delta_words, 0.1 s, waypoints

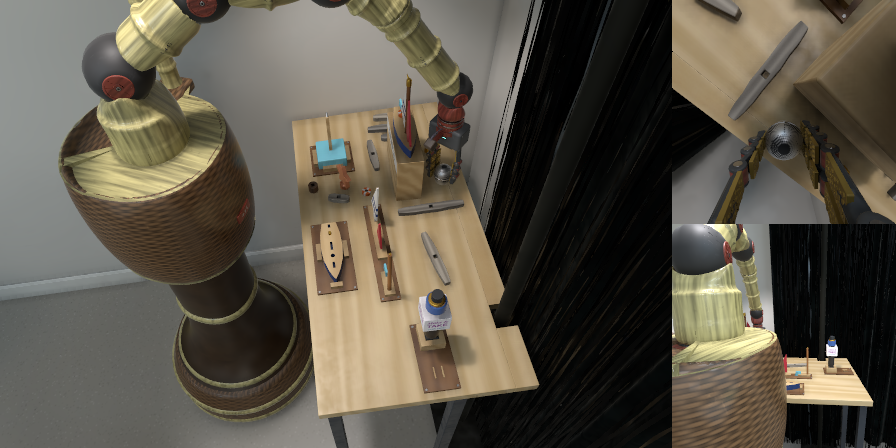R 217 1043 952, 0 100 0, -76 0 64, 49. Camera 1098, -6 80 60, 100 7 0

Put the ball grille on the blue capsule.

R up 29 ccw 3 tipleft 1 close 9
